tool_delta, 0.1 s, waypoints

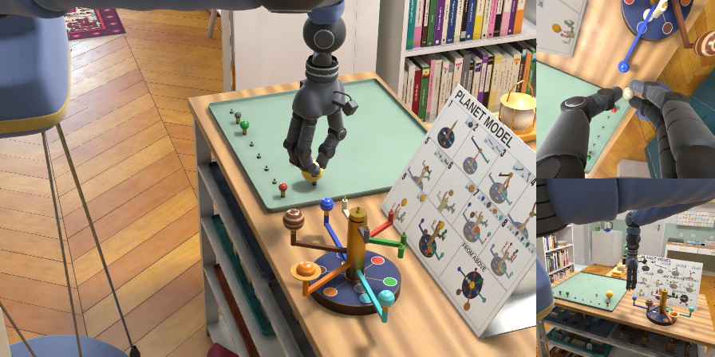R 86 888 1473, -4 100 -3, -76 -5 -65, 9, tips 0 -16 177, 15 15 178, -15 17 178. Base. Camera 1047, 0 53 85, 100 1 0

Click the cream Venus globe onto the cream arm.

R547515483506501500491t500509497i500493497m500493497 B500500500
